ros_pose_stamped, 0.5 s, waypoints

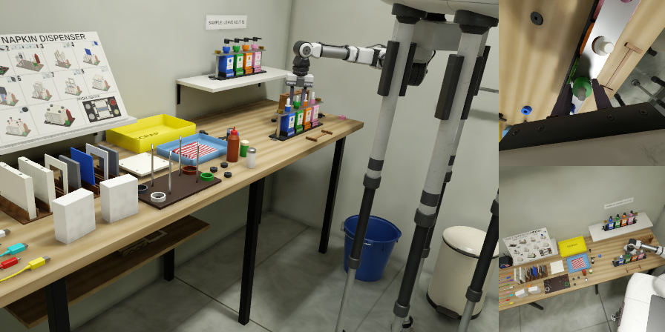R 616 235 136, 0 0 -100, -32 -95 0, 36. Base. Camera -1062 1085 581, 86 -34 -38, -33 -94 8
pose: {position: {x: 0.6164, y: 0.2347, z: 0.1359}, orientation: {x: 0.987, y: -0.164, z: -0.001, w: 0.001}}
gripper: {position: 0.0361}
base: {forward: 0.0000, left: 0.0000, turn_left: 0.000}

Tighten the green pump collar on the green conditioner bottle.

pose: {position: {x: 0.6165, y: 0.2353, z: 0.1359}, orientation: {x: 0.966, y: -0.258, z: -0.001, w: 0.001}}
gripper: {position: 0.0001}
base: {forward: 0.0000, left: -0.0001, turn_left: 0.000}
